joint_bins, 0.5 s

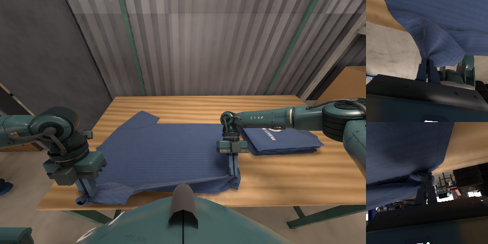R joints 86 32 -119 82 -52 96 -139, 335 -196 856, -79 0 -61, 1 -100 0, 4. L joints 104 74 -110 139 -76 90 -116, 235 260 952, -31 -1 -95, 2 -100 0, 6. Torso joints 396. Base. Head 0 43. Camera 112 0 1329, 73 0 -68, 0 -100 0

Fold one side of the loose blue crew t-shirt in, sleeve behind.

128 128 128 128 128 128 128 13 127 131 127 132 125 127 129 16 128 128 128 128 128 128
